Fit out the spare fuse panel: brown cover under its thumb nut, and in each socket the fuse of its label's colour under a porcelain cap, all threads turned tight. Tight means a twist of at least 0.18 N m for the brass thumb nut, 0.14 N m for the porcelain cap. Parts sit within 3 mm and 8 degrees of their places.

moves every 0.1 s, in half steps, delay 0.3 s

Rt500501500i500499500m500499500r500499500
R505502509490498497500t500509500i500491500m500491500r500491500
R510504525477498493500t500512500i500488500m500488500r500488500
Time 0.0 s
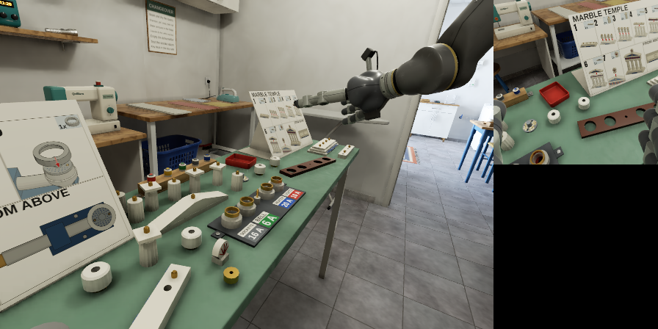C521 R556519436452540578587513547152t500408676i530590678m500590678r470590678e629409344

R512506539467498493500t500511499i500489499m500489499r500489499
R514508540462498494500t500508499i500490499m500490499r500490499
R514508537462498494500t500507500i500489500m500489500r500489500
R512508539462500494500t500507500i500488500m500488500r500488500
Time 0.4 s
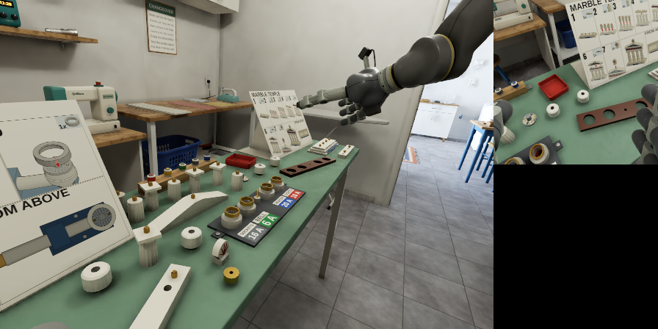C521 R557520439453549573587515546139t500417677i530580679m500580679r470580679e632406350

R515508542462502494500t500507500i500488500m500488500r500488500
R515508542462504494500t500507500i500488500m500488500r500488500
R514510540465506494500t500508499i500488500m500488500r500488500
R512512541465508494500t500508499i500488500m500488500r500488500
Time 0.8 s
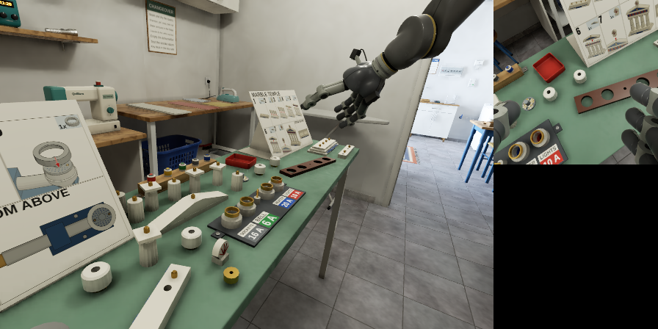C521 R560523447455570556588524540118t500426676i530567678m500567678r470567678e640400365

R513512543465510494500t500509499i500488500m500488500r500488500
R514512545465514494500t500510500i500495500m500495500r500495500
R516512543465516494500t500511500i500495500m500495500r500495500
R514514545468518495500t500512500
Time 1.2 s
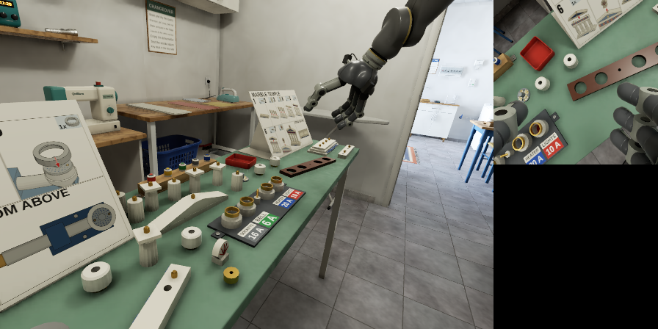C521 R563525456461584538591530528095t500434676i530552678m500552678r470552678e638400373

R514514545471520492500t500511500
R514514545473522491500t500502500i500497500m500497500r500497500
R514514545474524492500t500508500i500494500m500494500r500494500
R514514545475526491500t500502500i500499500m500499500r500499500
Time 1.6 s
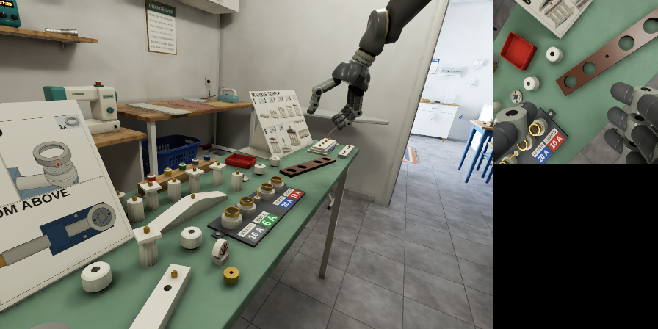C521 R567529465468593520595531508078t500446676i530547678m500547678r470547678e628405380

R514514545480528490500t500509500i500497500m500497500r500497500
R513514543481528489500t500501500i500503500m500503500r500503500
R514514540484530489500
R515514542489532489500
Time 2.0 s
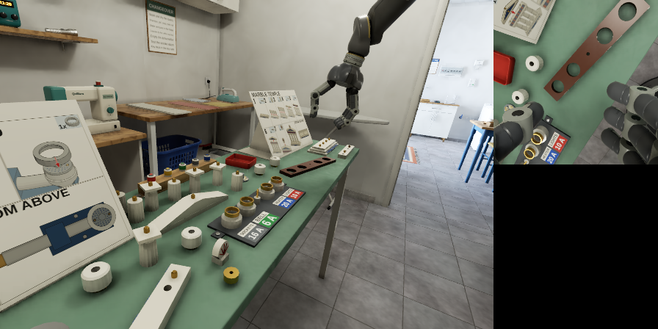C521 R571532475477597507596524484068t500451676i530543678m500543678r470543678e617414388

R515514542490532487500
R511514540491532489500
R512514539494534489500
R514512537499534488500
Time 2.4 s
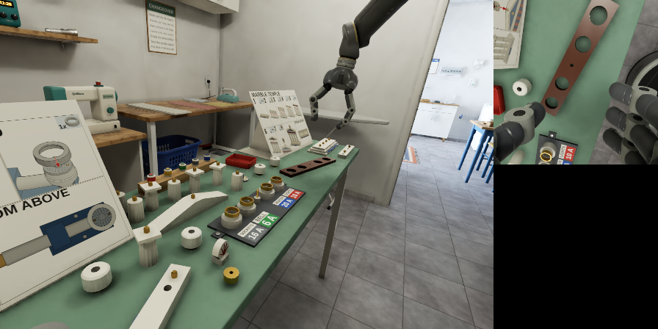C521 R574535484487599500591512460069t500453676i530545678m500545678r470545678e609423396

R513512536500534487500
R510512533501532489500
R507510525502524493500
R505504514
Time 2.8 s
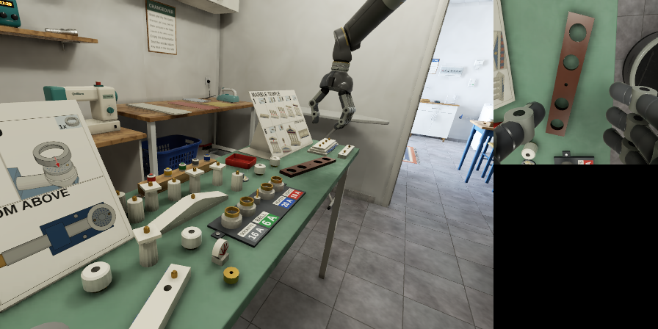C521 R577538492495600499578503437069t500453676i530545678m500545678r470545678e603433402

R502500503502502499500
hold
R500500500500500500500
R500500500
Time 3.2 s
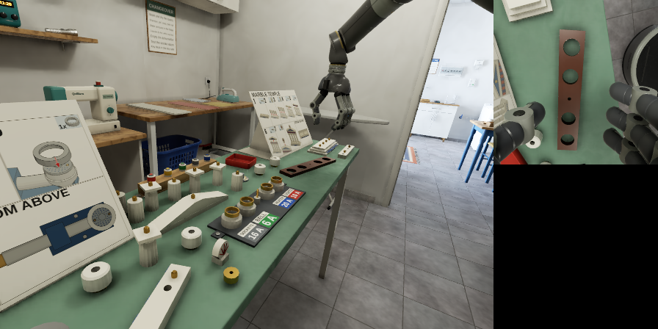C521 R579539497500600500568500427069t500453676i530545678m500545678r470545678e599439405

hold
hold
R481518489
R464536477
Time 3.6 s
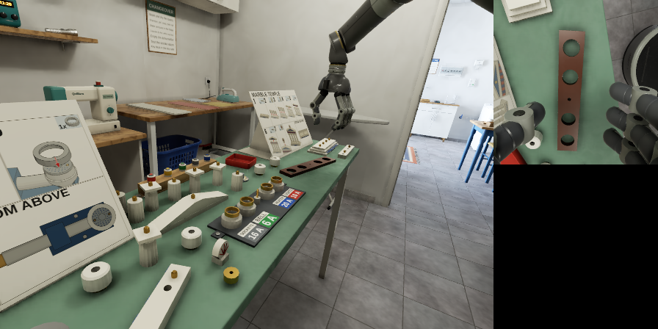C521 R579539497500600500568500426069t500453676i530545678m500545678r470545678e599439405

R455556472
R455568472
R467580480
R479584489501498502500
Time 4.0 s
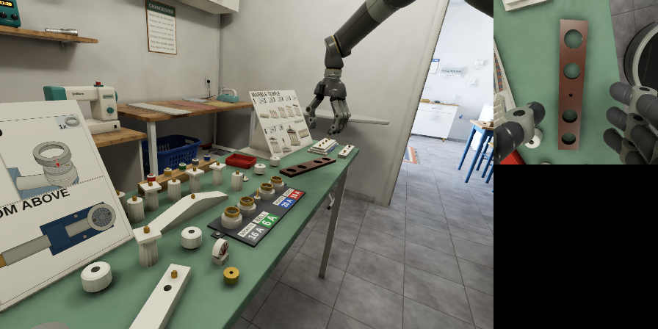C521 R573545493500600500568500427070t500453676i530545678m500545678r470545678e597441404

R491576495
R496564498
R500550500
R500538500
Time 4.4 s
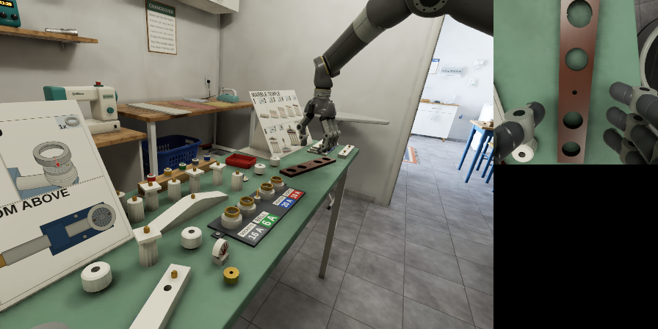C521 R567562490500600500568500427070t500453676i530545678m500546678r470546678e592451403

R500530500
R502522499
hold
R500502500
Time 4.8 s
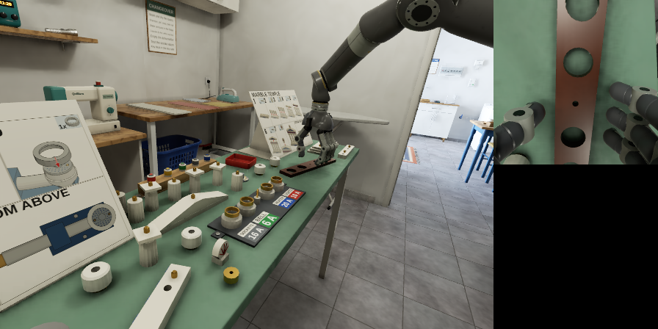C521 R566573489500600500568500427070t500453676i530545678m500546678r470546678e590457405

R500500500
hold
R500502500
R503510500
R503518500500498500500
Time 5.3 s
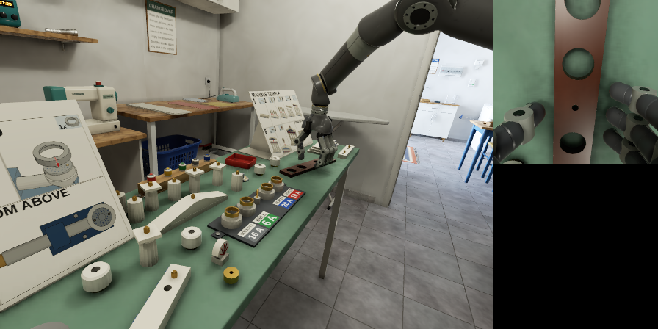C521 R567575489500600500568500427070t500453676i530546678m500546678r470546678e589459405

R503518500
R500512500
hold
hold
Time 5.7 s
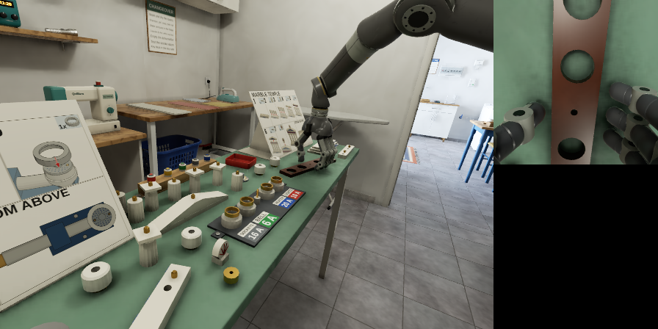C521 R567578489500600500569500428070t500453676i530545678m500546678r470546678e589460406

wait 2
Rt500505500i500495500m500495500r500495500
hold
Rt500505500i500495500m500495500
Rt500505500i500495500m500495500r500495500
Rt500505500i500495500m500495500r500495500
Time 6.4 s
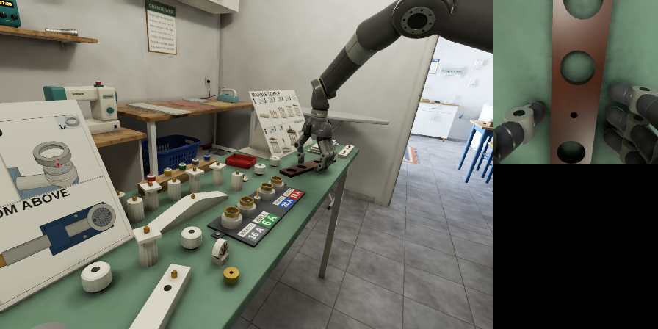C521 R567579489500600500569500428069t500453676i530545678m500545678r470545678e589461406

Rt500505500i500495500m500495500r500495500
Rt500505500i500495500m500495500r500495500
Rt500499500i500495500m500495500r500495500
Ri500495500m500495500r500495500
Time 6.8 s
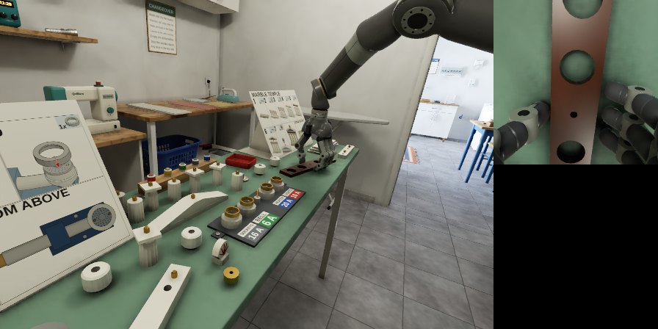C521 R567579489500600500569500428058t500459676i530540678m500540678r470540678e589461406

R500502500500500500500t500498500i500500499m500499500r500495500
Ri500501500m500501500r500495500
Rt500501500i500499500m500499500r500499500
Rt500505499i500497500m500497499r500498499
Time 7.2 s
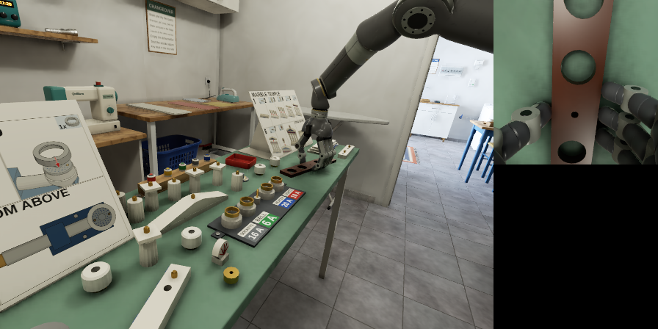C521 R567578489500600500569500428052t500460676i530536678m500535678r470535678e589461406

Rt500508498i500495499m500495499r500497499
Rt500510498i500495499m500495499r500495499
hold
R500498500
R500494500i500495499r500495499
R500486500
R500480500
R500474500
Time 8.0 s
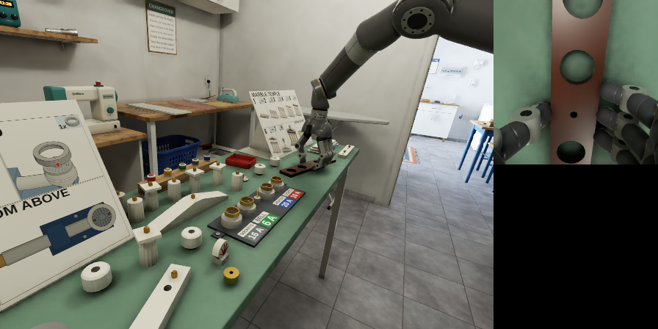C521 R567579489500600500569500428050t500461676i530534678m500534678r470533678e589461406

R500466500
R500470500
hold
R501498502
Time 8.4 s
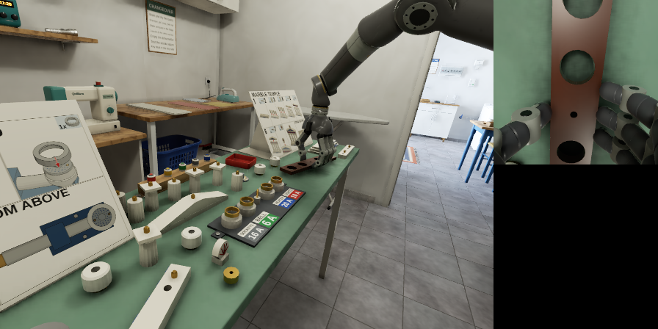C521 R567575489500600500569500428050t500461676i530534678m500534678r470533678e589458405

hold
hold
R493476485500496500500
R486458465500494500500
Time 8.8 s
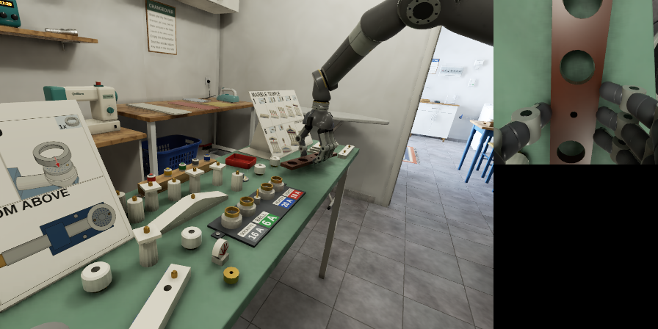C521 R567571489500600500569500428050t500461676i530534678m500534678r470533678e590456405

R475456441500494500500
R465466423500492500500
R461474414500492500500
R462480413499494498500
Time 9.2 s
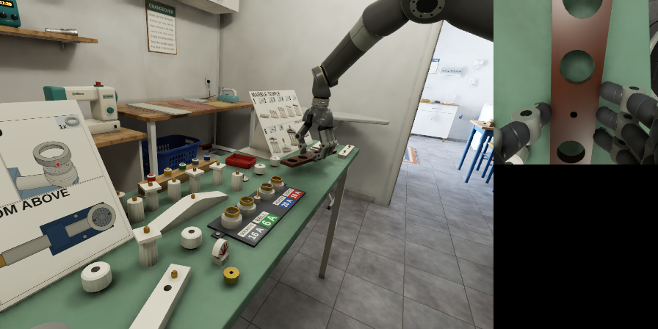C521 R565567486500600500571500429050t500461676i530534678m500534678r470533678e590453401

R462484413499494498500
R460488412500492500500
R461492411500492500500
R460492410499492498500
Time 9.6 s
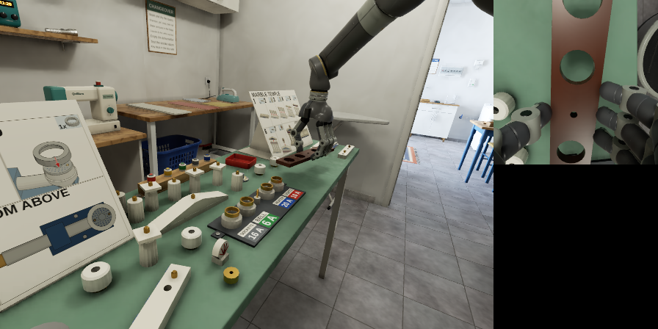C521 R557561468500600500574500433050t500461676i530534678m500534678r470533678e590446387

R460492412497494500500
R461494411497494500500
R461496411500492500500
R461496411500492500500
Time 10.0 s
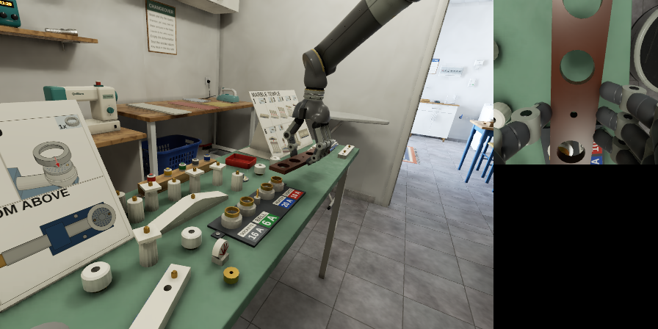C521 R548559449500600500578500438050t500461676i530534678m500534678r470533678e590442373

R461498411500494500500
R460498412500494500500
R461498411497492500500
R464498414497492500500
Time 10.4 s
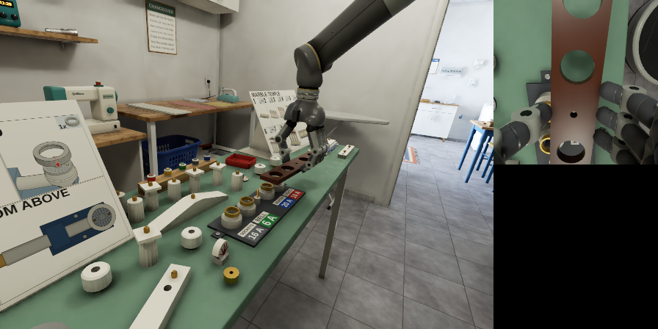C521 R539558429500600500581500442050t500461676i530534678m500534678r470533678e592441360

R469498428500494500500
R475498441500494500500
R484498467
R494498489498498501500
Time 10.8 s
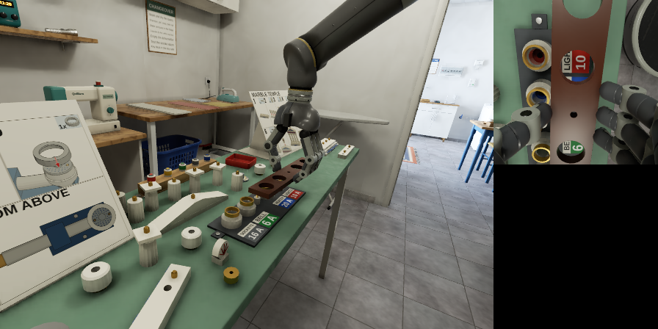C521 R530558410500600499584500446050t500461676i530534678m500534678r470533678e593442350

R500498500
hold
hold
R475506507
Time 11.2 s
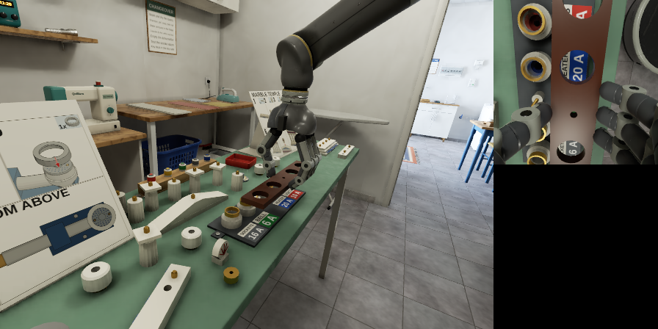C521 R526558401500600500586500449050t500461676i530534678m500534678r470533678e594443346

R450512514
R438516515
R441514515501498502500
R459518512
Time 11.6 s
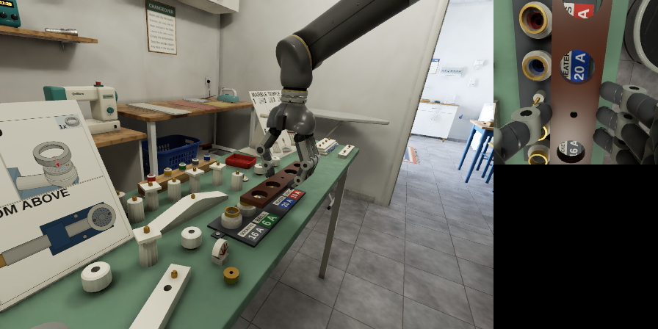C521 R526558401500600499586500449050t500461676i530534678m500534678r470533678e593445347

R475524507
R487518503
R496506501
hold
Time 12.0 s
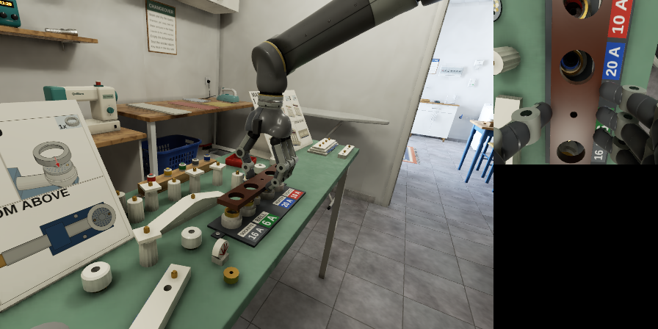C521 R513562405500600500586500449050t500461676i530534678m500534678r470533678e587454353

hold
hold
hold
R501502502
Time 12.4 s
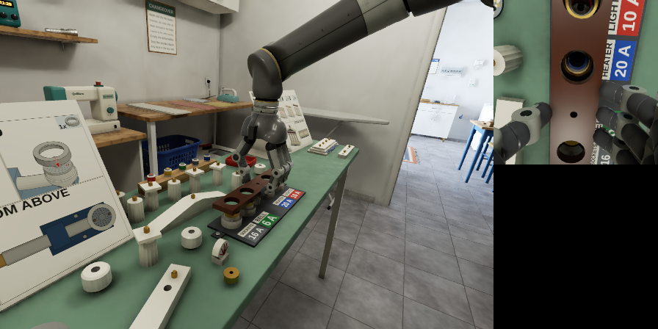C521 R511565405500600500586500449050t500461676i530534678m500534678r470533678e586457354

R502506503
R502510503
R501512502
R500512500
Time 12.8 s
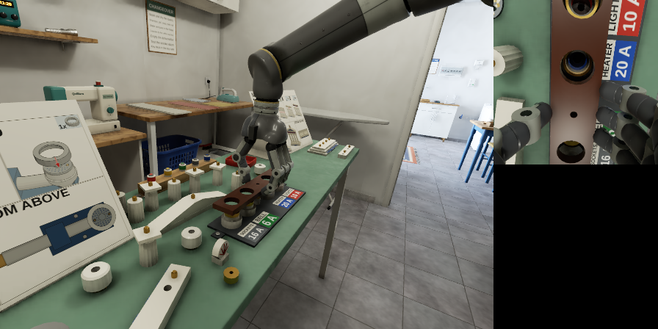C521 R511566406499600500586500450050t500461676i530534678m500534678r470533678e586457354

R500512500
R502514499
R502514499
R502516499
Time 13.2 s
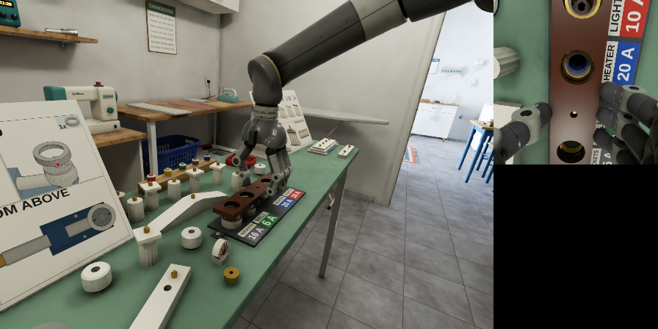C521 R511568406500600500586500450050t500461676i530534678m500534678r470533678e585458354

R500516500
R502516499
R502512499
hold
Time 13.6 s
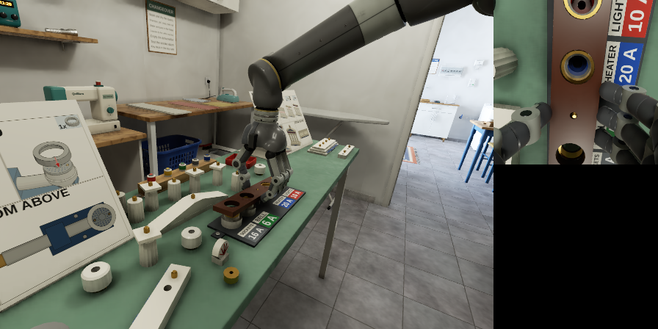C521 R511571406499600500586501449050t500461676i530534677m500533678r470533678e585459355

hold
R500498500500500500500t500506499i500497499m500497499r500496499
R500502500t500502500i500499500m500499500r500499500
Rt500499500i500501500m500501500r500501500
